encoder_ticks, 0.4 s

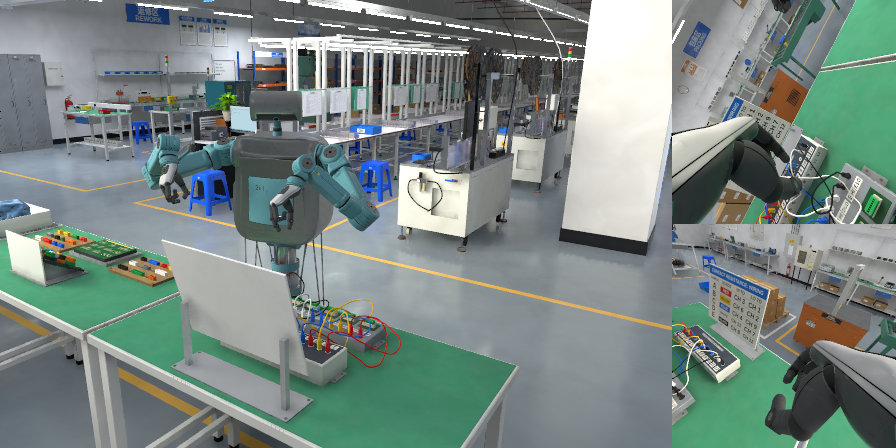R joints 74 38 -45 104 68 -88 65, 521 -131 384, -12 45 -88, 99 -1 -14, 10, tips 18 29 107, 17 65 108, 6 44 74. L joints 47 39 -27 131 44 -103 17, 450 211 314, 15 19 -97, -87 50 -4, 14, tips 15 -26 124, 15 -68 126, 7 -43 74. Torso joints 380. Base. Camera 2000 950 832, -90 -32 -28, -34 94 1
2892,2483,1533,3234,2817,1042,2784,10,18,29,107,17,65,108,6,44,74,2586,2494,1743,3544,2552,875,2239,14,15,-26,124,15,-68,126,7,-43,74,380,0,0,2048

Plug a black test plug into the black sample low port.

2892,2483,1533,3234,2817,1042,2784,11,18,29,106,17,65,107,6,44,73,2582,2496,1744,3545,2551,878,2238,14,15,-26,124,15,-68,126,7,-43,74,380,0,0,2048
